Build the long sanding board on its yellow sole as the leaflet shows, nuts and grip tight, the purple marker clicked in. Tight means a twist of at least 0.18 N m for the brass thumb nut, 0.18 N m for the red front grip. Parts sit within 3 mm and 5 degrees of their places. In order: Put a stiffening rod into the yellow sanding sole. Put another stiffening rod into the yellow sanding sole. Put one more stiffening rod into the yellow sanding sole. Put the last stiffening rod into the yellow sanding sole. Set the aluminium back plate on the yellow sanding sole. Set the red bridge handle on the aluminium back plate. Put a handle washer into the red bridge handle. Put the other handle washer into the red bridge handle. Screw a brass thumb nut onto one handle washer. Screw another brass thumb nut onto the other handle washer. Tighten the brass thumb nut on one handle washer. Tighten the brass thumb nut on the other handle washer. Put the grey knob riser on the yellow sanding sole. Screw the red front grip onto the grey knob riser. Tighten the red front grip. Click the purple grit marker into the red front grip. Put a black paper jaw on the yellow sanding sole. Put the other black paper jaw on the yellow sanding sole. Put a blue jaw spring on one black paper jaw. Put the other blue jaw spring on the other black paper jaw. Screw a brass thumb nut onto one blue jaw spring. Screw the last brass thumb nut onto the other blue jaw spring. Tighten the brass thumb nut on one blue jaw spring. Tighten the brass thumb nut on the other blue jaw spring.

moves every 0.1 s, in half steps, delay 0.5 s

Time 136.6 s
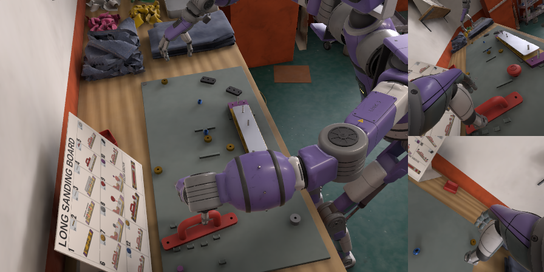C545 R464691549499600500402499481066t515506624i521587625m504588625r487588622e547643597 L483702390500600500537500407067t515494624i521412625m504412625r488412621e558649380

hold
hold
L500518500t500496500i500504500m500503500r500504500
L501534498t500495500i500506500m500505500r500505500
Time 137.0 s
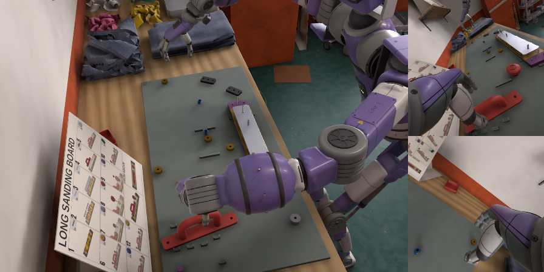C545 R463691548500600501402500480066t515506624i521587625m504588625r487588622e549643597 L483703389500600500537500407067t515494624i521412625m504412625r488412621e559649381

L501542498t500495500r500505500
L500536500t500495500i501505500m500505500r500505500
L500526500t500497500i500502500m500501500
L500518500t500490500i500506500m500503500
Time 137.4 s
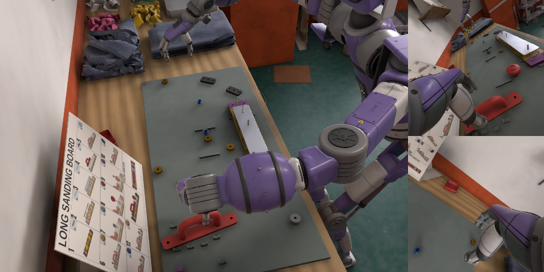C545 R464691548500600501402500480066t515506624i521587625m504588625r487588622e549643598 L483703390500600500537500407067t515494624i521412625m504412625r488412621e559649381

Lt500500501i500501500m499500500
Lt500491500i500506500m500504500
Lt500503500i500499500m500501500
Lm500501500
